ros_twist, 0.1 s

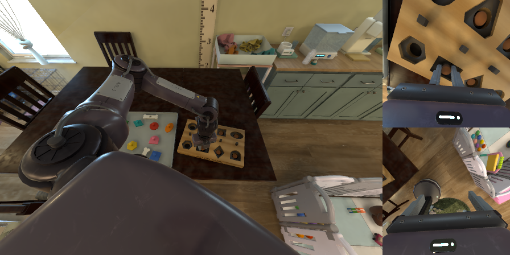R 431 -409 301, 0 0 -100, 0 -100 0, 110. L 403 165 40, 0 0 -100, 74 -67 0, 23. Base. Head 35 55. Camera 115 40 670, 47 33 -82, 57 -82 0

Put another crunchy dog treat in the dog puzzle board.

right_twist: {linear: {x: 0.000, y: 0.000, z: 0.000}, angular: {x: 0.00, y: 0.00, z: 0.00}}
right_gripper: {position: 0.110}
left_twist: {linear: {x: 0.005, y: 0.002, z: 0.003}, angular: {x: 0.00, y: 0.00, z: 0.00}}
left_gripper: {position: 0.026}
cmd_vel: {linear: {x: 0.000, y: 0.000}, angular: {z: 0.00}}
head: {pan: 0.00, tilt: 0.00}
